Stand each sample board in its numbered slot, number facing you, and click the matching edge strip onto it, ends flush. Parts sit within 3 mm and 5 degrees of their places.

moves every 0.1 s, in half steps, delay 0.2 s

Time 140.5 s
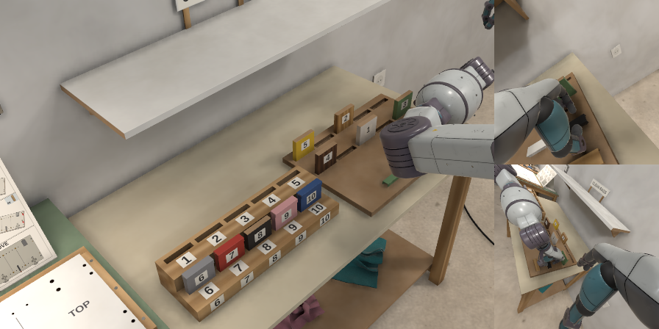C540 R685684618500600500401500514119t521486652i530630654m506630655e790686563 L630759600500600500567500426015t524467633i526418635m509446592e579691487

L500506500i501505500
Lt500498500
Lt500498500i500504501
Lt500501499i499500500
Lt500499499i500502499m500500498
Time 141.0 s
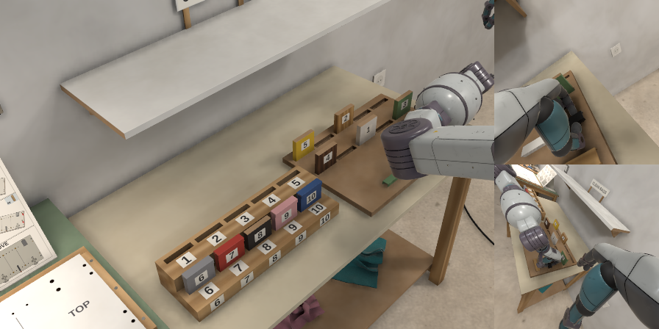C540 R685684618500600500401500514119t521486652i530630654m506630655e790686563 L630760600500600500567500426007t524463633i527424635m509446592e579692487

Lt501496498i501503498m500501496
hold
L498498499t501495498i501505499m500500496
L500490500m500500496
L500482500m500500496
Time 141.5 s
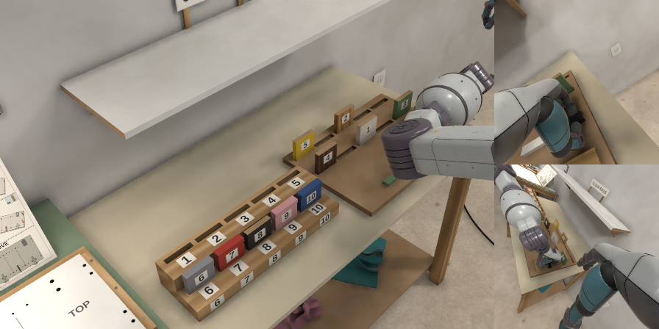C540 R685684618500600500401500514119t521486652i530630654m506630655e790686563 L630761600500600500567500426006t524462632i527425634m509447589e579692487

L500476500t500495499i500505498m500500496
L498474499m500500496
L500476500i501505498m500500496
L500484500
Lm500499498e498490503
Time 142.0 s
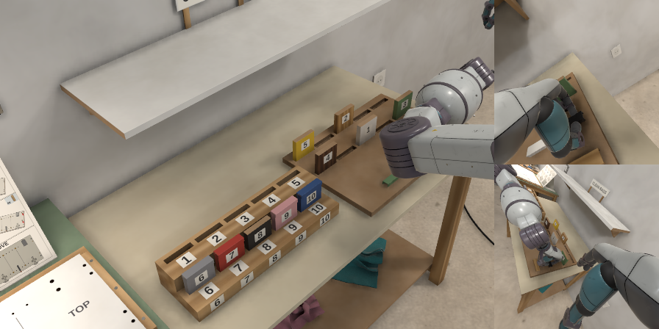C540 R685684618500600500401500514119t521486652i530630654m506630655e790686563 L630756600500600500567500426005t524462633i527426635m509447582e578690487

hold
hold
L492492490m500498499
L477482480
L455476462
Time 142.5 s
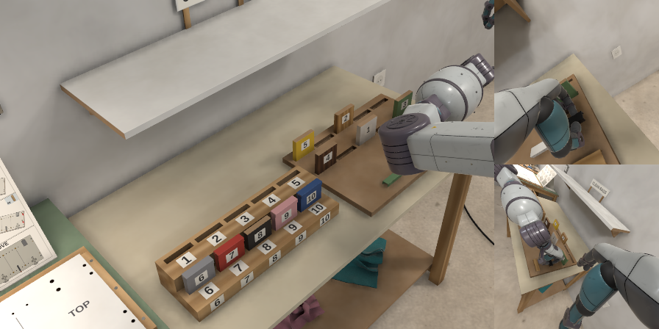C540 R685684618500600500401500514119t521486652i530630654m506630655e791686563 L630754600500600500567500426006t524461633i527426635m509446579e577689487

L437476446e436488448
L416474430e419482429
L403474417e412478413
L395476410e413480400
L393478406e417478393
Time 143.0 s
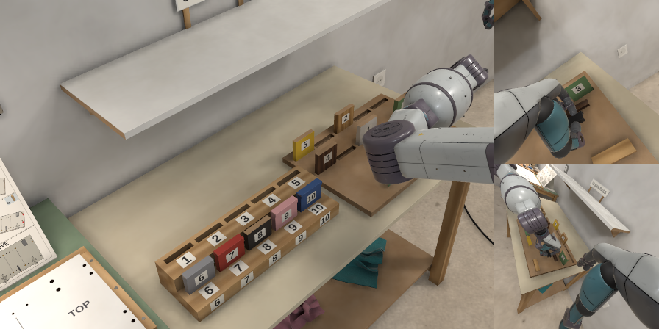C540 R685684618500600500401500514119t521486652i530630654m506630655e790686563 L615748587500600501567501426006t524461633i527426635m509444578e560686472

L392478408498498499500e423474390
L392478408e430472387
L392480408497498501500e438470384
L393482406e445470381
L392480408e453466379
